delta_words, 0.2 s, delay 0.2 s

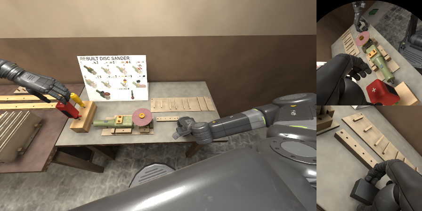R 141 619 274, 0 100 0, -20 0 98, 49, tips 15 15 125, 24 79 126, 6 79 125, -10 40 66, -21 39 60. L -452 389 307, 0 100 0, -100 0 5, 62, tips 15 -8 124, 21 -85 125, 4 -86 125, -12 -86 122, -28 -88 109. Base. Head -17 53. Camera 639, 0 81 59, 100 0 0

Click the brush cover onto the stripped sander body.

R right 0 tipaway 0 close 9t500505500i500495500m500495500r500500500l500500500 L right 0 close 1t500500500i500499500m500500500r500500500l500501500 B500500500
